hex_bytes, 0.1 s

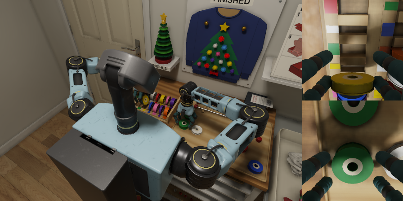R 154 759 672, 0 100 0, 88 0 -48, 54, tips 18 -35 131, 19 36 131, -19 36 131, -19 -35 131. L -84 721 835, 2 100 -1, 48 0 88, 48, tips 19 32 131, 19 -32 131, -19 -34 131, -19 34 131. Base. Camera 802, -3 66 75, 100 4 0

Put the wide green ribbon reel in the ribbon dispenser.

7FB8018418008008009A080080C80A80080080080080080080080080080D7FF8278008008009208008008008008008008008008008007F3800800800800
